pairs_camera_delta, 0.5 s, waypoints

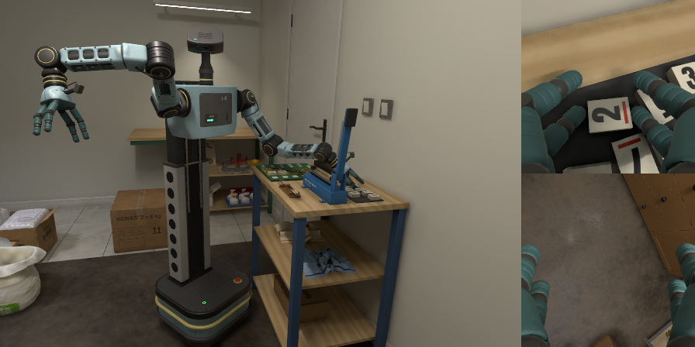R -570 -116 925, 21 97 -10, -25 -5 -97, 112, tips 19 -66 131, 19 66 131, -19 66 131, -19 -66 131. L 453 43 1511, 75 65 14, -5 27 -96, 43, tips 19 29 131, 19 -30 131, -19 -29 131, -19 29 131. Base. Camera 468, 2 -96 -27

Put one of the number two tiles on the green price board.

R: position x=+0 y=+0 z=+0 rotation rx=-0.1 ry=+0.0 rz=+0.0 | L: position x=+0 y=-12 z=-3 rotation rx=+0.0 ry=+0.2 rz=+0.1 grip=-9 thumb thumb_x=+0 thumb_y=-3 thumb_z=+0 index index_x=+0 index_y=+4 index_z=+0 middle middle_x=+0 middle_y=+3 middle_z=+0 ring ring_x=+0 ring_y=-4 ring_z=+0
